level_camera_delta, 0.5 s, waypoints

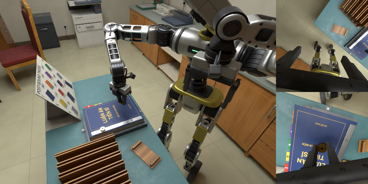R -83 620 664, 5 100 2, 79 -3 -61, 25. L 203 322 375, 0 100 0, -77 0 63, 110. Base. Camera 755, 0 64 77, 100 -1 0

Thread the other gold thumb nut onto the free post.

R548521430495399503475 L500500500 B500500500
